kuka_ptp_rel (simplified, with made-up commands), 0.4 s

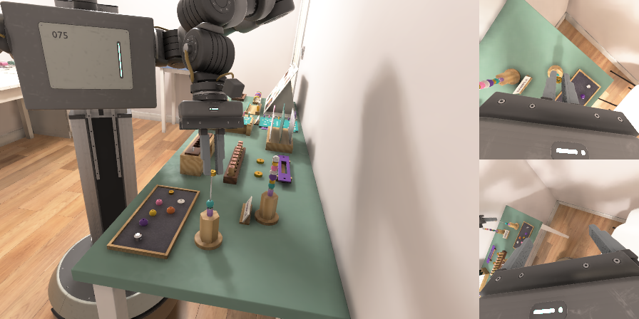R joints 7 115 28 142 -52 12 -17, 414 -338 340, 63 29 -72, 14 -95 -27, 110. L joints 117 27 -115 100 -65 2 -23, 618 209 175, 37 -3 -93, -8 -100 0, 12. Torso joints 674. Base. Camera 1043 57 407, -82 39 -42, 39 91 9

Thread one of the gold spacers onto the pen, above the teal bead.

L: PTP_REL {A1 0.25, A2 0.08, A3 0.08, A4 -0.08, A5 -0.17, A6 0.28, A7 -0.14}
L: GRIP(0.1)
